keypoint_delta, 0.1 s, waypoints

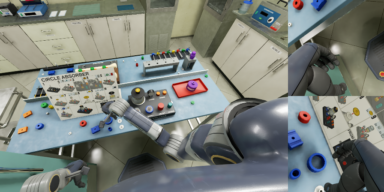R -206 655 290, 0 100 0, -80 0 59, 56, tips 15 11 124, 24 82 125, 6 82 126, -10 40 64, -21 39 59. L -278 645 -30, 15 88 -44, 28 -47 -84, 40, tips 15 -19 124, 21 -74 125, 4 -74 126, -12 -75 122, -27 -77 109. Base. Head -18 56. Camera 738, 0 83 55, 100 0 0

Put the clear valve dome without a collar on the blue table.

R544476510490501501511501497t500505500i500496500m500495500r500500501l500501499 L500500500499502505502498497t500501500i500501500m500500500r500500500l500500500 B500500500 E500498
